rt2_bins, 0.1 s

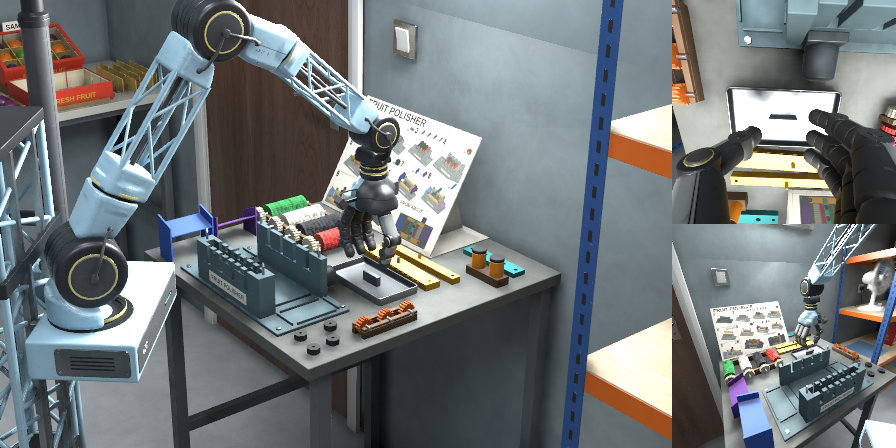R 583 362 80, 0 -1 -100, -65 76 0, 59, tips 0 -42 176, 30 40 178, 0 40 178, -30 40 178. Base. Camera 663 -1840 1104, -7 91 -40, 100 7 0

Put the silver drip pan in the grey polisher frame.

0 127 127 123 128 128 128 155 128 128 128 128 128 128 128 128 128 128 128 128 128 128 128
